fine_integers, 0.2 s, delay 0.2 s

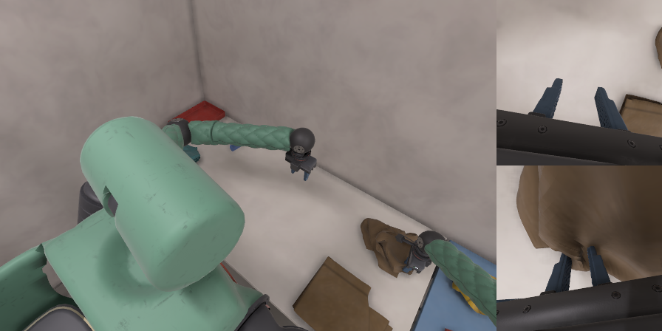R 794 -416 23, 2 1 -100, 99 16 2, 25. L 704 96 300, 18 0 -98, -1 -100 0, 49. Base. Camera 19 -218 1124, 52 45 -73, 65 -76 0
79445,-41563,2256,20262,23855,275,2509,70399,9591,30035,31275,-131,2780,4930,0,0,0

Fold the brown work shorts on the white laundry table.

79563,-41609,1295,20253,24037,2,886,70334,9555,30101,31281,-130,2782,4930,-3,7,-3
